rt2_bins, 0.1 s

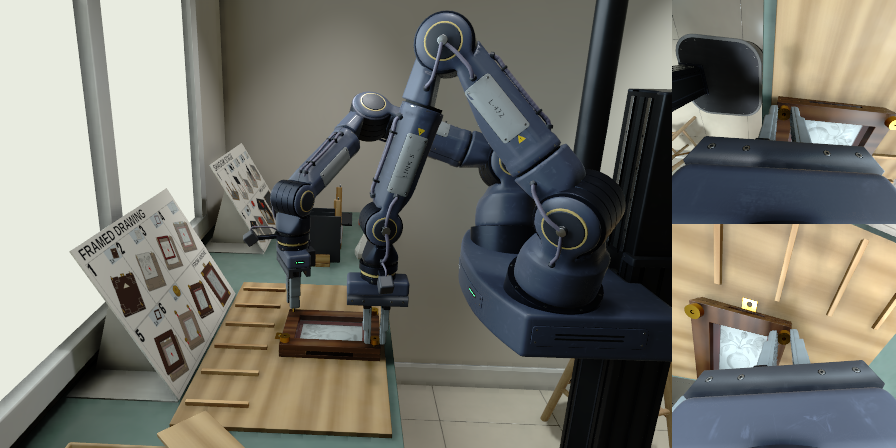R 538 -8 64, 0 0 -100, 35 -94 0, 18. L 368 124 57, 0 0 -100, 100 1 0, 18. Base. Camera 422 1007 549, 3 -95 -30, -100 -3 2

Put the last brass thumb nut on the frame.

0 128 128 126 128 128 128 255 128 128 128 128 128 128 255 128 128 128
